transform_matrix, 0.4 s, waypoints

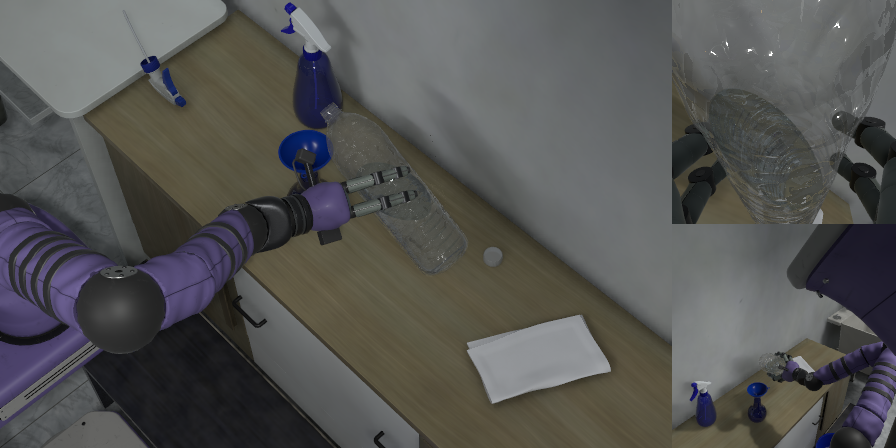R 550 -275 197, 94 -23 -27, 6 -63 78, 78, tips 18 -49 147, 18 45 147, -18 46 147, -18 -50 147. Camera -142 -1020 1552, 36 45 -82, 74 -68 -6
matrix: 0.347 0.064 0.936 0.550 0.742 -0.629 -0.232 -0.275 0.573 0.775 -0.265 0.197; gripper: 0.078; thumb: 0.018 -0.049 0.147; index: 0.018 0.045 0.147; middle: -0.018 0.046 0.147; ring: -0.018 -0.050 0.147

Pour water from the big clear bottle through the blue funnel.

matrix: 0.341 0.039 0.939 0.539 0.855 -0.429 -0.292 -0.274 0.392 0.902 -0.180 0.193; gripper: 0.063; thumb: 0.018 -0.038 0.147; index: 0.018 0.026 0.145; middle: -0.018 0.027 0.145; ring: -0.018 -0.023 0.145
